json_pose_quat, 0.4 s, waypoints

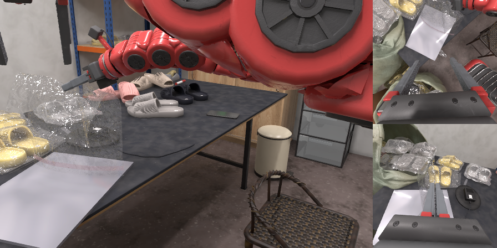R 856 136 998, 88 23 -42, 26 -97 0, 2. L 639 326 1109, 35 -23 -91, -60 -80 -3, 80. Camera 178 572 1165, 54 -77 -34, -82 -58 1
{"right": {"position": [0.856, 0.136, 0.998], "rotation": [0.069, -0.834, -0.112, -0.536], "gripper": 0.002}, "left": {"position": [0.639, 0.326, 1.109], "rotation": [0.055, 0.926, -0.310, 0.209], "gripper": 0.080}}

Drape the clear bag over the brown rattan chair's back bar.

{"right": {"position": [0.846, 0.008, 1.000], "rotation": [0.003, -0.836, -0.011, -0.548], "gripper": 0.000}, "left": {"position": [0.639, 0.325, 1.109], "rotation": [0.054, 0.926, -0.311, 0.210]}}
